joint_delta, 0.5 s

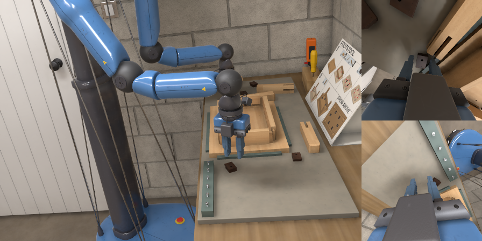R joints -11 24 70 0 -95 95, 572 -119 145, 0 0 -100, -100 -10 0, 30. L joints 47 -12 97 0 -85 10, 268 414 45, 0 0 -100, 84 -54 0, 42. Torso joints 831. Base. Camera 1050 -967 753, -55 71 -44, 82 56 -13

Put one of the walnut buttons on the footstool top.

R500500499500500500500 L500502488500510505460 B500500500
